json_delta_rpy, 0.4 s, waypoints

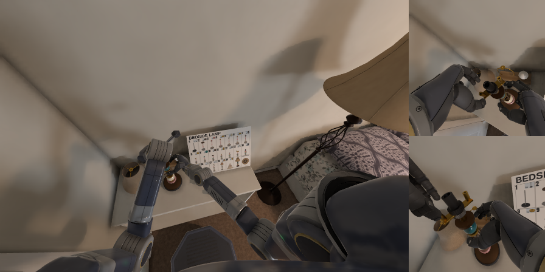R 487 87 225, 14 81 -58, 99 -17 0, 58, tips 15 10 125, 24 83 125, 7 83 126, -10 41 66, -22 39 60. L 471 129 333, 2 -2 -100, -73 -68 0, 45, tips 15 -17 124, 23 -76 125, 6 -77 125, -10 -40 66, -21 -39 60. Base. Camera 108 -17 902, 62 -15 -77, -23 -97 0

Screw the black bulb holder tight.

{"right": {"position": {"x": 2.3, "y": 16.0, "z": -2.1}, "rotation": {"roll": -0.1, "pitch": 0.0, "yaw": 0.0}, "thumb": {"thumb_x": -0.7, "thumb_y": -0.5, "thumb_z": 0.0}, "index": {"index_x": 0.0, "index_y": 0.2, "index_z": 0.0}, "middle": {"middle_x": 0.0, "middle_y": -0.8, "middle_z": 0.0}, "ring": {"ring_x": -0.1, "ring_y": -0.1, "ring_z": -0.4}, "little": {"little_x": 0.4, "little_y": 0.5, "little_z": -0.3}}, "left": {"position": {"x": 20.5, "y": -20.0, "z": -10.1}, "rotation": {"roll": 0.6, "pitch": 1.0, "yaw": 8.4}, "thumb": {"thumb_x": 0.1, "thumb_y": 0.2, "thumb_z": 0.0}, "index": {"index_x": 0.5, "index_y": 0.1, "index_z": 0.0}, "middle": {"middle_x": 0.0, "middle_y": -0.4, "middle_z": 0.0}, "ring": {"ring_x": -0.1, "ring_y": -0.4, "ring_z": -0.2}, "little": {"little_x": 0.3, "little_y": -0.1, "little_z": -0.8}}, "base": {"forward": 0.2, "left": -0.1, "turn_left": 0.0}}
